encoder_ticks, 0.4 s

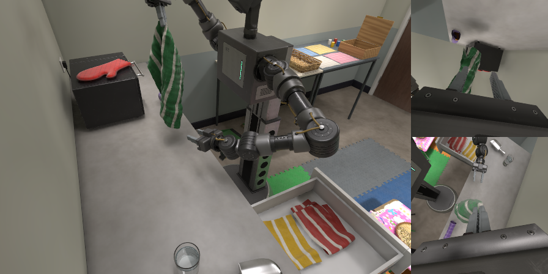R joints 146 8 -102 67 -71 65 41, 474 2 1485, 0 50 -87, 77 55 32, 2. L joints 65 78 -88 121 -8 23 64, 455 244 1085, 31 -91 -26, 95 32 0, 50. Torso joints 807. Camera 772 1011 1739, -34 -70 -63, -90 43 0
3708,2145,887,2811,1242,2792,2514,2,2787,2935,1041,3430,1961,2314,2778,50,807

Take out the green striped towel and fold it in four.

3707,2145,888,2811,1242,2791,2515,0,2704,2942,1014,3579,2075,2086,2745,50,807
